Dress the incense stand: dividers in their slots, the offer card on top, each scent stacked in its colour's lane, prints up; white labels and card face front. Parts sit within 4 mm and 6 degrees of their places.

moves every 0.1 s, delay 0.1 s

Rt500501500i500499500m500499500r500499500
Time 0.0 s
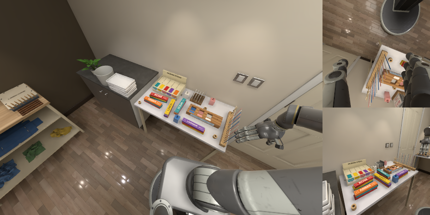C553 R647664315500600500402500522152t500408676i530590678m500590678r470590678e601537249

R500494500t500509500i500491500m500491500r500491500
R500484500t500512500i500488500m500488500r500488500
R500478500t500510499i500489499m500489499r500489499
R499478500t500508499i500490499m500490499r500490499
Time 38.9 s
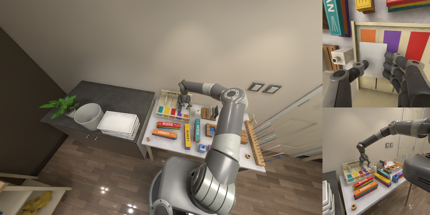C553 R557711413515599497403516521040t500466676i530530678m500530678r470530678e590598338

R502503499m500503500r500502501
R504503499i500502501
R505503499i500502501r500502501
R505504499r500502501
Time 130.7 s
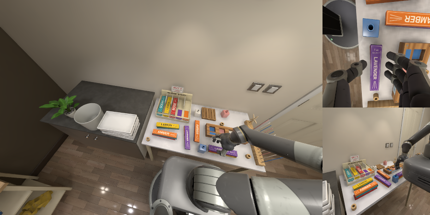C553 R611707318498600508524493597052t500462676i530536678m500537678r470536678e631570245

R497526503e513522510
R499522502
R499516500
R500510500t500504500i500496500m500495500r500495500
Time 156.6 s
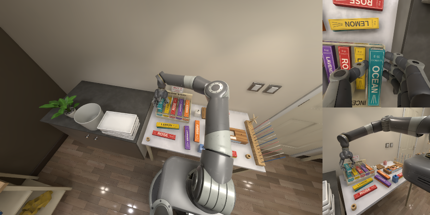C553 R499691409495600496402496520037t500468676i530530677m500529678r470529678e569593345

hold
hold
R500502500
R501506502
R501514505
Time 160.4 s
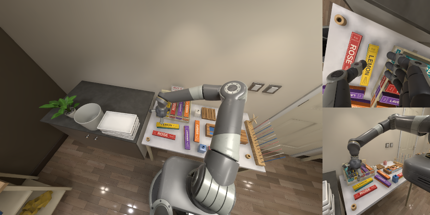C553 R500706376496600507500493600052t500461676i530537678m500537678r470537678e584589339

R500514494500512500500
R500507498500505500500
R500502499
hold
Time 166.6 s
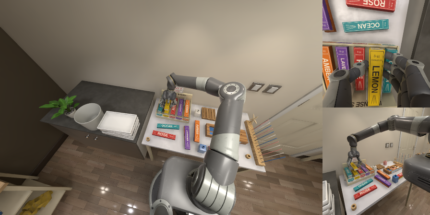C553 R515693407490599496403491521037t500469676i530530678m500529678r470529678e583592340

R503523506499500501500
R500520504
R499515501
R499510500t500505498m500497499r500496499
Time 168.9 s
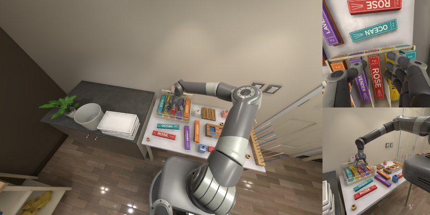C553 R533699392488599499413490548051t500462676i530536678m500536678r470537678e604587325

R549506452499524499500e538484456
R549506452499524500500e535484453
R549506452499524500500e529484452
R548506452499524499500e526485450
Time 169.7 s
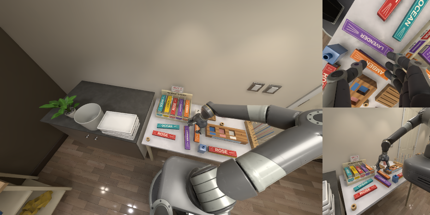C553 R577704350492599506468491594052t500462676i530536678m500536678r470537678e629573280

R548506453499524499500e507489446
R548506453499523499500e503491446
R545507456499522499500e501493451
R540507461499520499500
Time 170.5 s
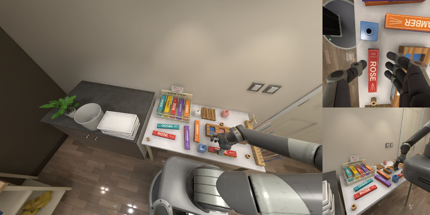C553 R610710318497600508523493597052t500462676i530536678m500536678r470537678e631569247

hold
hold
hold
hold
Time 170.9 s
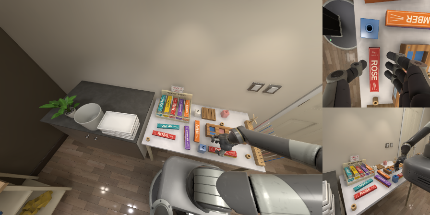C553 R610710318497600508523493597052t500462676i530536678m500536678r470537678e631569248

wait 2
R500502500
R501506500
R502515499501498500500
R503524498501497500500e510520504
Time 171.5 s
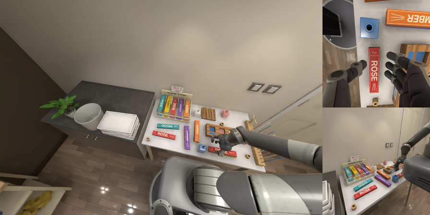C553 R610712318497600508523493597052t500462676i530536678m500536678r470537678e631570248

R503525498e511522505
R502522499500499499500e509518506
R500516499
R499511499t500504500i500496500m500496500r500495500
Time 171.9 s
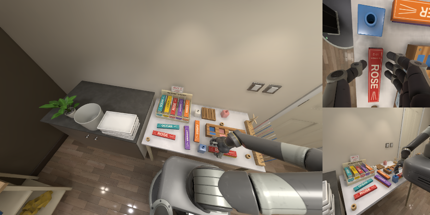C553 R611723317497600508520492598052t500462676i530536678m500536678r470537678e636580251

R500505500500500500500t500505500i500495500m500495500r500494500
R500502500t500505500m500495500r500494500
R500501500t500505500i500495500m500495500r500494500
Rt500505500i500495500m500495500
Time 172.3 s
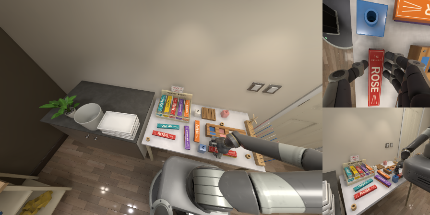C553 R611725317497600508520492598041t500467676i530531678m500531678r470530678e637581252

Rt500502500i500499500m500499500r500498500
Rt500505499i500499500m500499500r500498499
Rt500508497i500498499m500498499r500496498
R500499500m500497499
R500496500t500508498i500496499m500495499r500495499
R500488500i500495499
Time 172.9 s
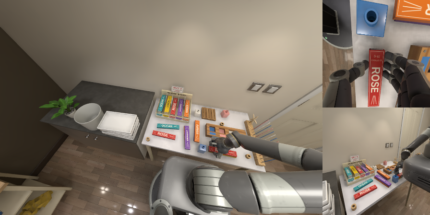C553 R611724317497600508520492598038t500469675i530530678m500530678r470529678e636580251

R500479500
R500471500r500495499
R500469500e487476488
R500478500
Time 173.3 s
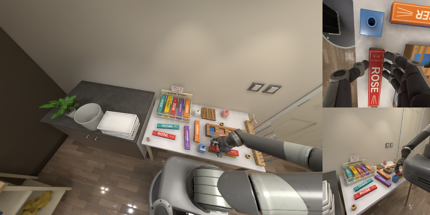C553 R611714317498600508520492598037t500468676i530529678m500529678r470529678e632570248

R500490500
R500497501
R500499500
hold
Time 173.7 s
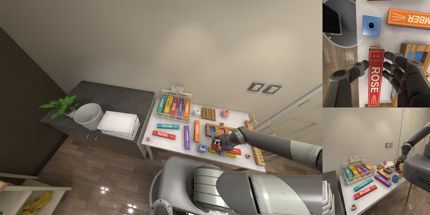C553 R611710318497600508520492598037t500468676i530529678m500529678r470529678e630568247

hold
R499499501
R497497503500498500500
R491491510500494500500
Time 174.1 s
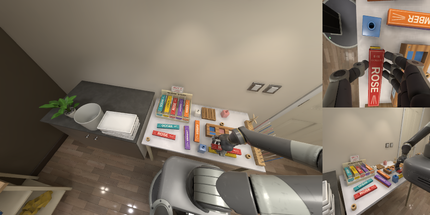C553 R611710318497600508520492598037t500468676i530529678m500529678r470529678e630568247

R484484518500490500500
R475476527500484500500e494490519
R468471533500480500500e494490523
R464470537500478500500e493491529
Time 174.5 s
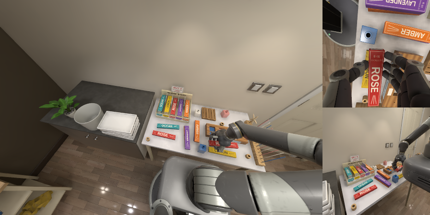C553 R604703325496600508504492600037t500468676i530529678m500529678r470529678e628565252

R463472540500477500500e494495533
R460480542500476501500e497503540
R459489544500477501500e497509548
R458495546500477500500e495513553
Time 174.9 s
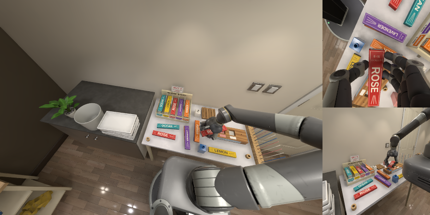C553 R585691345493600505465493593037t500468676i530529678m500529678r470529678e625564273

R457498546500477500500
R456500545500477501500
R457500545500477500500e484517553
R457500546501477500500
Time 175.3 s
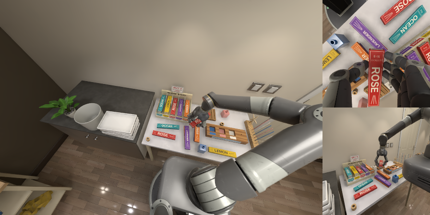C553 R568690363492600502438493578037t500468676i530529678m500529678r470529678e621569292

R456500546501477501500
R456500546500477500500e472519548
R457500546501477500500
R459501544501479500500
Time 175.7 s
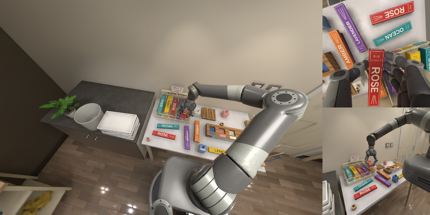C553 R548690383491600498414493551037t500468676i530529678m500529678r470529678e610577315

R464501539501481500500
R473501530501486500500
R484502519501491500500
R493501509e495508506
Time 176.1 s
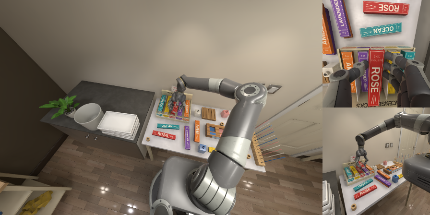C553 R533691400492600496403493525037t500468676i530529678m500529678r470529678e595584331

R498501503501499500500e501505501
R501500501
R501500500501500500500
hold
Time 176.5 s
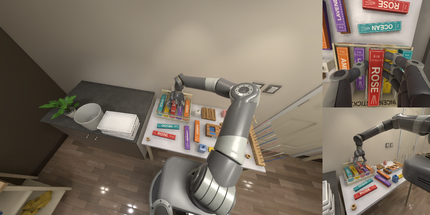C553 R530691402492600496402493521037t500468676i530529678m500529678r470529678e593586333

hold
R500499500
hold
hold
R501500500
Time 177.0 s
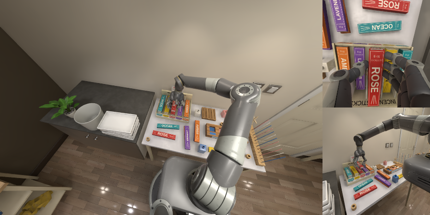C553 R531691402492600497402493521037t500468676i530529678m500529678r470529678e593586333

hold
R501502501
R501505502
R502514505499500501500
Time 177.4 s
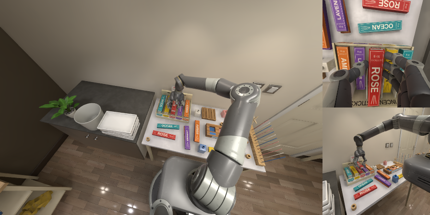C553 R531692403492600497402493521037t500468676i530529678m500529678r470529678e593587333

R503522507498500501500
R502524506
R500521504
R499514501
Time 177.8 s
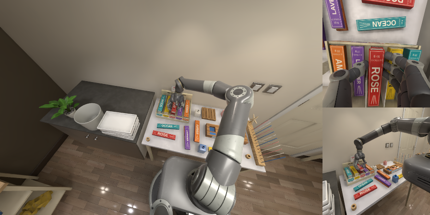C553 R532702405491599494403493521037t500468676i530529678m500529678r470529678e591593336

R500509500t500506498i500497499m500497499r500497499
R500505500t500502500i500499500m500499500r500499500
Rt500499500i500501500m500501500r500501500
R499500500t500498500i500502500m500502500r500502500
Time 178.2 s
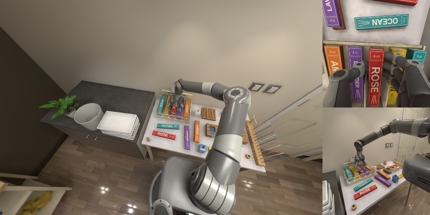C553 R531704406491599495403493521039t500467676i530530678m500530678r470529678e591595337

Rt500498500i500503500m500503500r500503500
Rm500502500r500502500
Ri500501500
hold
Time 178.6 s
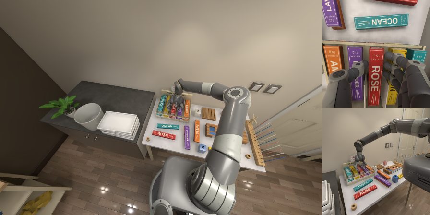C553 R531704406491599495403492521043t500466676i530532678m500532678r470532678e591595337

hold
R500499500
R500498500
R501494499500501500500m500501500r500501500
R502489497500503500500t500496500i500504500m500504500r500505500e505495496
R505485493500511500500m500504500e510491492
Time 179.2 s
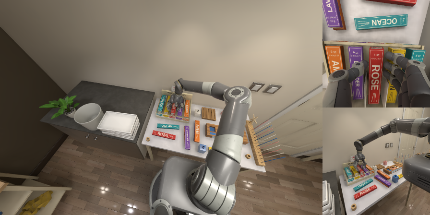C553 R532702405491599495403493523045t500465676i530533678m500533678r470533678e592593336

R508484487500520500500e513483487
R511489481500530500500e509469483
R515495475500537500500e499455481
R517498473500541500500e488446480
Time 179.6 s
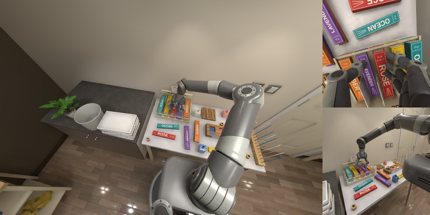C553 R535697399490600499417493556051t500462676i530536678m500536678r470537678e595586331

R517499472500543500500e476445481
R517499472499544500500e466447483
R518499473500544500500e469457483
R518499473500545500500
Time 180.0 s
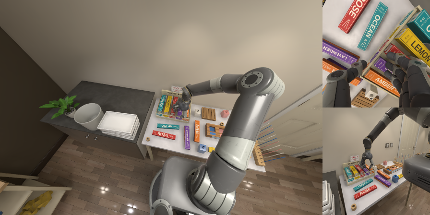C553 R545697385493600506477492597051t500462676i530536678m500536678r470537678e583557320

R518500471499545500500
R518500471499545499500
R517500472499546499500
R516500472500546500500
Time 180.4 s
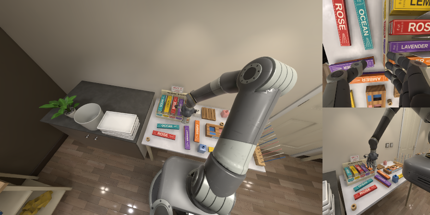C553 R553697373498600509546493589051t500462676i530536678m500536678r470537678e573546314

R516501472500546500500
R515505475499546499500
R512510480499545499500
R507517488499543500500e480507513
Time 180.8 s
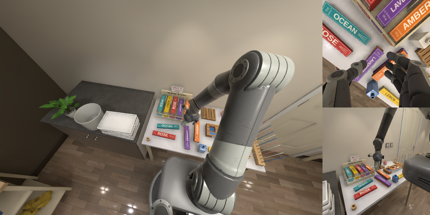C553 R559699362505600508592493538051t500462676i530536678m500536678r470537678e562542313

R504524495499540500500e482514521
R502523498499530499500e483516521
R500518500500519499500e487513516
R499510499500510500500e492508509
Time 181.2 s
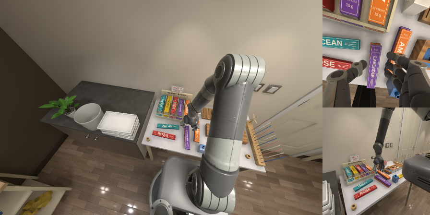C553 R560709360508600504599493491051t500462676i530536678m500536678r470537678e556548320

R500504500500503500500e496503504
Re499501501
hold
hold
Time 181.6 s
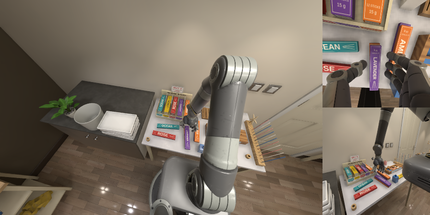C553 R560710360508600503599493488051t500462676i530536678m500536678r470537678e555549322

hold
hold
R500502500
R500506500
R501516501
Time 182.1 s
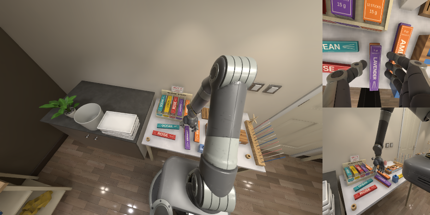C553 R560711360508600503599493489051t500462676i530536678m500536678r470537678e554550323

R501524501
R501526500
R501522500
R500516500
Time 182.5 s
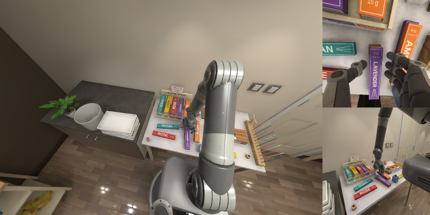C553 R561720360508600503599493489051t500462676i530536678m500536678r470537678e553556328

R500511500t500504500i500496500m500495500r500495500
R500506500t500505500i500495500
Rt500505500m500495500r500494500
R500500500t500505500i500495500m500495500r500494500
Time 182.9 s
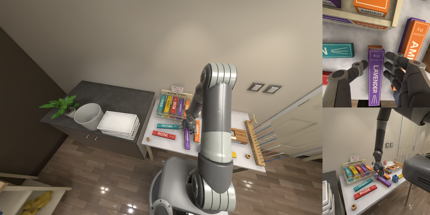C553 R561725360508600503599493489043t500466676i530532678m500532678r470532678e552561332

Rt500505500i500495500m500496500
Rt500503500i500499500m500499500r500499500
Rt500505498i500499499m500498499r500498499
Rt500507498i500498499m500497499r500497499
R500499500
R500496500t500508498i500496500m500495499r500495499
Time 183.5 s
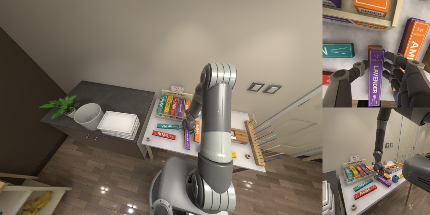C553 R561725360508600503599493489038t500468676i530530678m500530678r470530678e552560332

R500488500
R500479500
R500471499i500496499
R500468499
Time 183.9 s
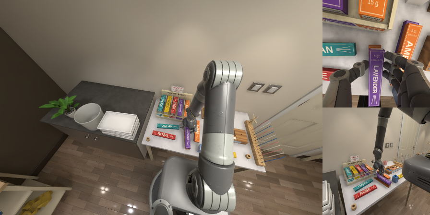C553 R561716360508600504599493489038t500469676i530529678m500529678r470529678e553553326

R500478500
R500490500
hold
hold
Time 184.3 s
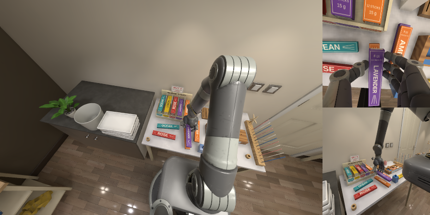C553 R561710360508600504599493489037t500468676i530529678m500529678r470529678e554549322

hold
R500499500500499500500
R500498501500496500500
R499494503500489500500
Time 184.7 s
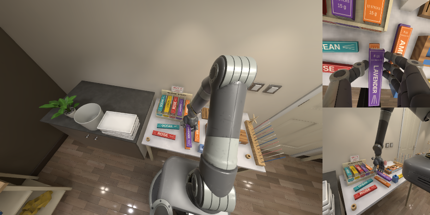C553 R561709361508600504599493492037t500468676i530529678m500529678r470529678e554549321

R498490506500480500500e513494492
R497484508500470500500e520492488
R497480511500461500500
R496478512500457500500
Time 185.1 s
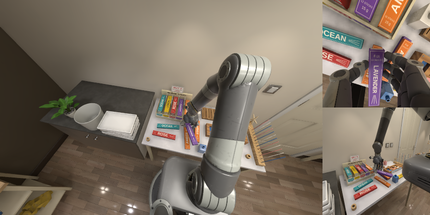C553 R559703364506600507593492535037t500468676i530529678m500529678r470529678e562545317

R495478512500456501500
R495478513500456501500
R496480513500457501500
R495484516500456501500
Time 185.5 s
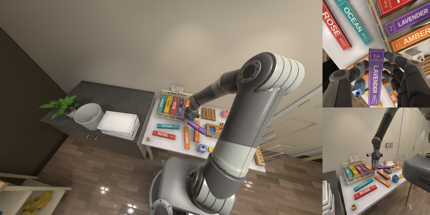C553 R557694369501600509558492581037t500468676i530529678m500529678r470529678e571543311

R494489519500455501500e531512498
R493494522500455501500e529518505
R492498524500455500500e526522510
R491500524500456500500
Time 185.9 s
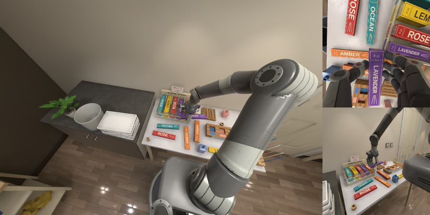C553 R554690379494600506484493598037t500468676i530529678m500529678r470529678e586550312

R491500524500457501500
R491500525500457501500
R491500524501457500500
R490501524501458500500
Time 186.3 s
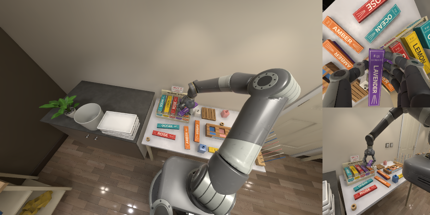C553 R550690390490600501427492568037t500468676i530529678m500529678r470529678e591561319

R491501523500460500500
R494502519500469500500
R495503514501479500500e499516512
R498502507501488500500
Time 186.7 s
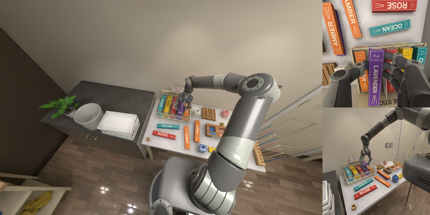C553 R547691398491599496404492526037t500468676i530529678m500529678r470529678e591570326

R500501502
R500500501
R500500500500500500500
R500500500
hold
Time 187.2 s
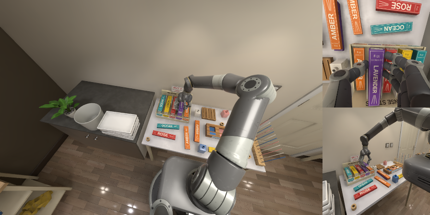C553 R546691399491599496403492522037t500468676i530529678m500529678r470529678e591571326

hold
R500502500
R501505502
R503514505499500500500
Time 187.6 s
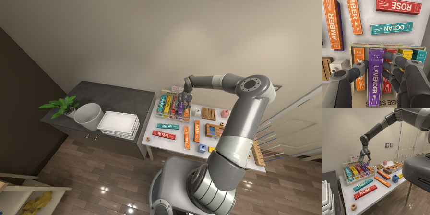C553 R547692400491599496403492522037t500468676i530529678m500529678r470529678e591572327

R503522507
R502524506499500501500
R501520503
R500514501
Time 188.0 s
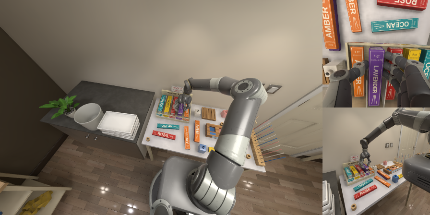C553 R548702402490599494403491522037t500468676i530529678m500529678r470529678e591580331

R498509501t500506499i500497499m500497499r500497499
R499505501t500502500i500499500m500499500r500499500
R500502500t500499500i500501500m500501500r500501500
Rt500498500i500502500m500502500r500502500
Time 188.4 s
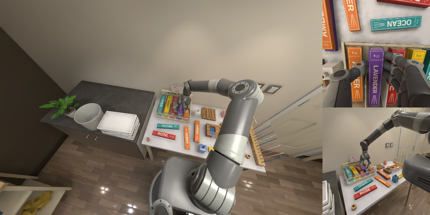C553 R547704402490599494403491522039t500468676i530529678m500529678r470529678e591581332

Rt500498500i500503500m500503500r500503500
hold
Rr500502500
hold
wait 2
